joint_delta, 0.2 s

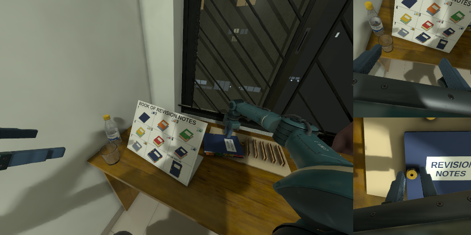R joints 67 55 -71 45 81 -81 -83, 517 -550 804, 1 0 -100, -95 32 0, 29. L joints 51 60 -17 135 -92 81 13, 403 175 1113, 54 -56 -63, -75 -67 -5, 110. Torso joints 358. Base. Camera 112 -34 1306, 77 -32 -55, -38 -93 0

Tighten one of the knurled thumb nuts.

R499499505499496498222500 B500500500
